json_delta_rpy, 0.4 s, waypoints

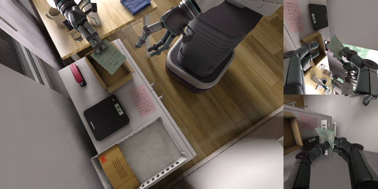R 672 -250 253, 19 87 -46, 11 45 89, 1, tips 0 -10 144, 12 7 147, -12 7 147. L 587 -106 284, 74 -36 -57, 47 -33 82, 55, tips 0 37 146, 12 -36 146, -12 -36 146. Camera 808 78 731, -19 -21 -96, -62 79 -5

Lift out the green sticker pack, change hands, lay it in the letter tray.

{"right": {"position": {"x": 3.4, "y": 10.1, "z": 15.9}, "rotation": {"roll": 6.0, "pitch": -1.8, "yaw": 0.3}, "thumb": {"thumb_x": 0.0, "thumb_y": 5.9, "thumb_z": -2.3}, "index": {"index_x": 0.0, "index_y": -6.0, "index_z": -2.3}, "middle": {"middle_x": 0.0, "middle_y": -6.5, "middle_z": -2.7}}, "left": {"position": {"x": 3.9, "y": -28.3, "z": -6.6}, "rotation": {"roll": -6.7, "pitch": -3.9, "yaw": 6.9}, "thumb": {"thumb_x": 0.0, "thumb_y": 0.0, "thumb_z": 0.1}, "index": {"index_x": 0.0, "index_y": -0.5, "index_z": 0.0}, "middle": {"middle_x": 0.0, "middle_y": -0.5, "middle_z": 0.0}}}
